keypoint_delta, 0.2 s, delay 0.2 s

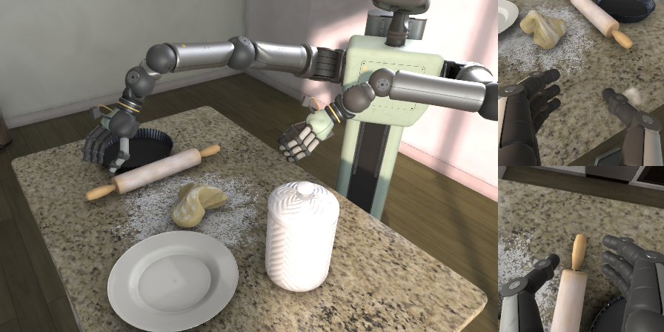R -371 582 890, -42 78 -47, -78 -5 62, 58, tips 0 -39 145, 23 37 147, 0 37 146, -23 37 146. L 113 583 993, -81 57 -13, -11 6 99, 58, tips 0 39 145, 23 -36 147, 0 -36 147, -23 -36 147. Camera 686, 1 55 84, 100 -2 0

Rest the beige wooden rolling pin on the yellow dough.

R496516495494501505507501495t500505500i500495500m500495500r500495500 L500499500500501505501501497t500500500i500500500m500500500r500500500
